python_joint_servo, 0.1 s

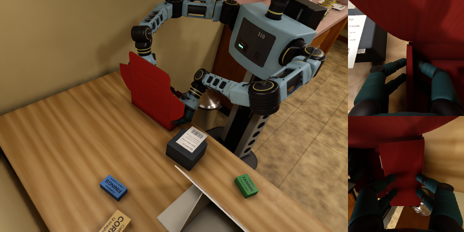R joints 87 43 -94 83 -75 77 -70, 520 -163 883, -8 29 -95, 28 -91 -30, 39, tips 18 -27 131, 19 28 131, -19 30 131, -19 -27 131. L joints 83 18 -112 107 -143 89 30, 491 67 821, 64 23 -74, 34 -94 0, 4, tips 19 15 128, 19 -5 128, -19 -5 128, -19 16 127. Torso joints 651. Base. Camera 912 632 1541, -41 -58 -70, -87 48 11
right.servo_j([1.515, 0.751, -1.635, 1.449, -1.310, 1.342, -1.220])
right.gripper.move(0.039)
right.move_thumb(0.018, -0.027, 0.131)
right.move_index(0.019, 0.028, 0.131)
right.move_middle(-0.019, 0.030, 0.131)
right.move_ring(-0.019, -0.027, 0.131)
left.servo_j([1.451, 0.315, -1.953, 1.861, -2.489, 1.553, 0.521])
left.gripper.move(0.004)
left.move_thumb(0.019, 0.015, 0.128)
left.move_index(0.019, -0.005, 0.128)
left.move_middle(-0.019, -0.005, 0.128)
left.move_ring(-0.019, 0.016, 0.127)
torso.move(0.651)
base.move(0.000, 0.000, 0.000)

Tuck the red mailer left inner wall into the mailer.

right.servo_j([1.491, 0.757, -1.634, 1.441, -1.305, 1.314, -1.245])
right.gripper.move(0.038)
right.move_index(0.019, 0.027, 0.131)
right.move_middle(-0.019, 0.043, 0.133)
left.servo_j([1.437, 0.280, -1.970, 1.831, -2.525, 1.560, 0.546])
left.gripper.move(0.000)
left.move_thumb(0.019, 0.010, 0.127)
left.move_index(0.019, 0.005, 0.123)
left.move_middle(-0.019, 0.007, 0.122)
left.move_ring(-0.019, 0.018, 0.128)
torso.move(0.650)
